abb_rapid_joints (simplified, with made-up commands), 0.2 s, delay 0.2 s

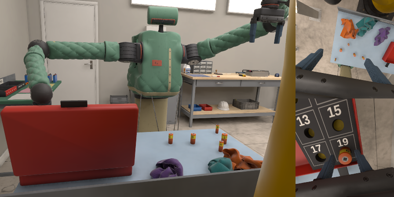R joints 103 83 -121 100 88 -71 18, 638 -676 90, 0 0 -100, -1 -100 0, 52. L joints 122 42 -103 91 113 -98 48, 806 234 553, 0 0 -100, 0 -100 0, 110. Torso joints 757. Base. Camera 1623 -450 504, -95 23 -22, 22 97 4
T_ROB_R: MoveAbsJ [102.5,83.2,-121.4,100.4,87.6,-70.9,17.9], v10, fine, tool0;
T_ROB_R: g_MoveTo 51.8;
T_ROB_L: MoveAbsJ [121.6,42.2,-103.2,90.9,113.0,-97.9,47.7], v10, fine, tool0;
T_ROB_L: g_MoveTo 110.0;
Set_torso [756.6];
Set_base [0.0,0.0,0.0];

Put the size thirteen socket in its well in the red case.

T_ROB_R: MoveAbsJ [104.1,84.3,-118.5,104.7,87.0,-75.0,21.2], v200, fine, tool0;
Set_base [0.2,0.2,0.0];
